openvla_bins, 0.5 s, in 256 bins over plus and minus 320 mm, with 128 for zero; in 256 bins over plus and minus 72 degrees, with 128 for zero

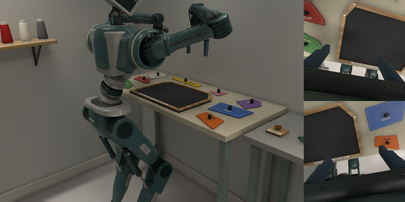R 230 -249 1482, 4 94 35, 61 25 -75, 110. L 43 -293 1787, 4 94 35, 61 25 -75, 110. Base. Camera 575, -4 -94 -35

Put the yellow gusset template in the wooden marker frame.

128 128 128 128 128 128 255 152 141 149 128 137 131 174 128 128 128
